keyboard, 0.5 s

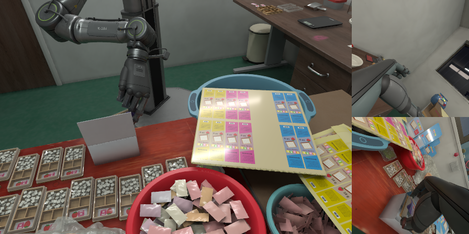R -165 471 613, -41 91 -11, 26 0 -97, 38, tips 18 17 148, 17 92 149, 8 53 74, -12 51 66, -26 50 61. L 641 260 1379, -6 12 -99, -99 11 7, 114, tips 18 13 147, 25 -124 148, 5 -124 149, -15 -125 145, -33 -123 122. Camera 601, -4 63 78, 100 6 0

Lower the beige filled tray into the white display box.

R> a13 f6 s4 i4 l13 x16
